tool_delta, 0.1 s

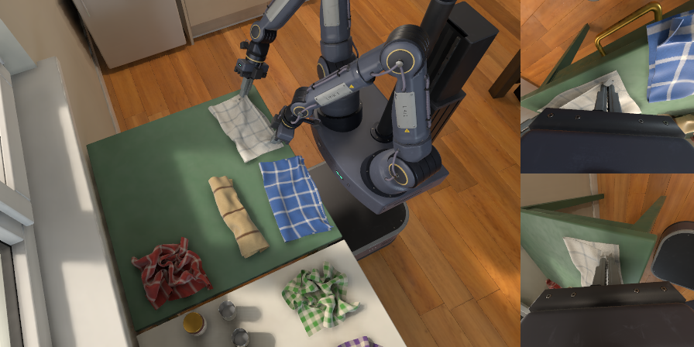R -89 1039 893, -34 84 -43, 75 52 41, 3. L 18 1046 698, -37 93 6, -15 0 -99, 2. Base. Camera 1867, -3 88 48, 100 3 0

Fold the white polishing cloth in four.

R500500500500500500521 L500500500500500500530
